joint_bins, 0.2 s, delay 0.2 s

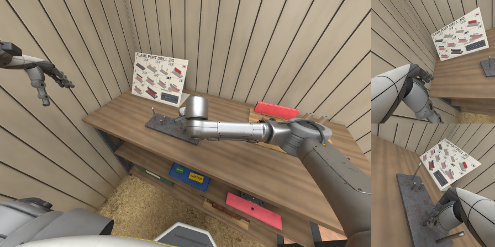R joints 72 23 -74 115 36 -83 76, 563 135 66, 5 2 -100, 87 48 5, 0, tips 17 41 134, 17 62 135, 7 48 68, -11 47 60. L joints -10 81 49 130 78 -102 46, 415 561 284, 0 0 -100, -94 -35 0, 104, tips 9 10 133, 25 -112 135, 6 -113 135, -11 -113 131. Torso joints 663. Base. Camera 134 22 515, 70 17 -69, 24 -97 0

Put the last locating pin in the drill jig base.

127 128 127 127 127 129 128 0 128 128 128 128 128 128 128 128 128 128 128 128 128 128 128 128 128 128 128 255 128 128 128 128 128 128 128 128 128 128 128 128 128 128 128 128
